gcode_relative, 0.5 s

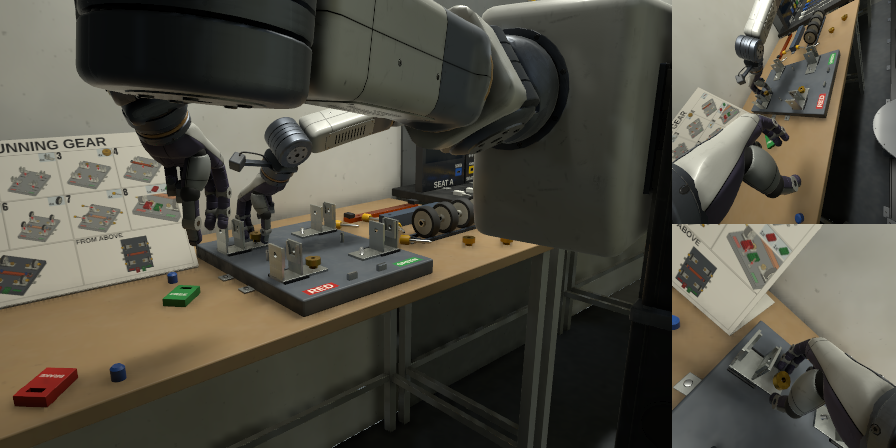R 640 55 874, 0 -1 -100, 100 -8 0, 37, tips 14 21 124, 24 73 125, 6 73 125, -10 39 64, -21 39 59. L 363 347 1000, 0 0 -100, -58 81 0, 54, tips 15 -12 124, 24 -82 126, 6 -81 126, -10 -41 66, -21 -39 59. Base. Camera -186 694 1164, 66 -71 -25, -73 -68 -2

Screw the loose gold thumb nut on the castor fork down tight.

T1 G91 G1 X0.4 Y0.9 Z1.9 A0.0 B0.0 C0.0 S36.3
T1 M100 (ring) 0.0 1.0 0.8
T2 G91 G1 X0.0 Y0.0 Z0.0 A0.0 B0.0 C0.0 S54.5
